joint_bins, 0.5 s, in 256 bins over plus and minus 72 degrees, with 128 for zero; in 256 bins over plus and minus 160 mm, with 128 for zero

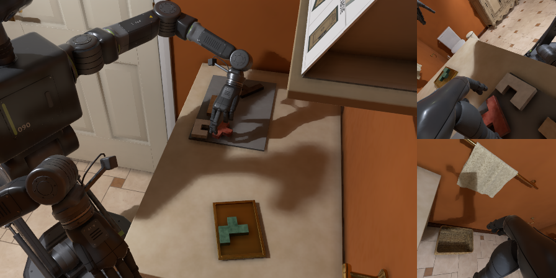R joints 90 29 -63 85 -124 91 -133, 598 -138 258, 0 0 -100, 100 0 0, 96, tips 15 -12 123, 21 106 124, 4 106 125, -13 107 122, -28 104 102. L joints 91 91 -104 83 131 -76 -96, 329 506 56, 0 -2 -100, -21 98 -2, 95, tips 15 8 124, 23 -102 126, 6 -102 126, -10 -40 66, -22 -39 59. Torso joints 293. Base. Camera 984 -307 970, -48 54 -69, 75 66 0

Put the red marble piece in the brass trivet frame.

128 128 128 128 128 128 128 255 128 128 128 128 128 128 128 128 128 128 128 128 128 128 128 126 127 127 127 129 130 126 253 128 128 128 128 128 128 128 128 128 128 128 128 128 128 128 128 128 128 128
